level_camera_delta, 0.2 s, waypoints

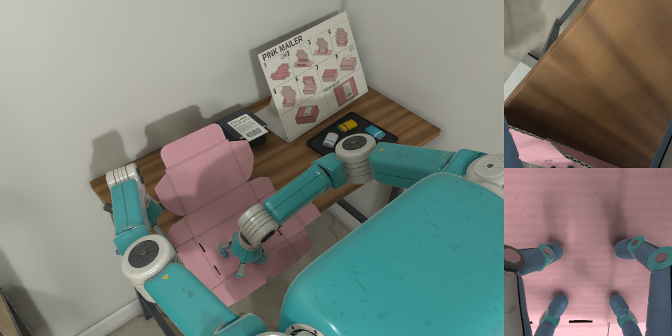R -35 1027 724, -20 95 25, -15 23 -96, 65, tips 0 -39 122, 40 0 123, 0 40 123, -37 0 121. L -255 985 779, 17 98 11, -61 1 79, 126, tips 0 105 99, 104 0 101, 0 -104 101, -105 0 99. Base. Camera 1841, 0 70 72, 100 1 0

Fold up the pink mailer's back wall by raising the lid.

R500509505483500487505t500497501i501500500m500501500r497500502 L502511499502500498500t500500500i501500498m500499498r496500494
